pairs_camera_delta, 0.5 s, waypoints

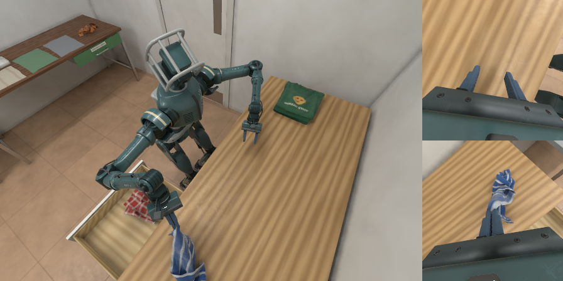R -134 312 710, 30 87 40, -88 41 -24, 2. L 235 2 1172, -5 87 48, -92 -23 33, 55. Base. Camera 1902, -4 -57 -82

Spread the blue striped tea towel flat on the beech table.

R: position x=+42 y=-81 z=-34 rotation rx=-6.8 ry=+0.2 rz=-7.1 grip=-2 | L: position x=+11 y=-11 z=-4 rotation rx=-8.2 ry=-3.8 rz=+0.4 | base forward=+0 left=+0 turn_left=+0.0
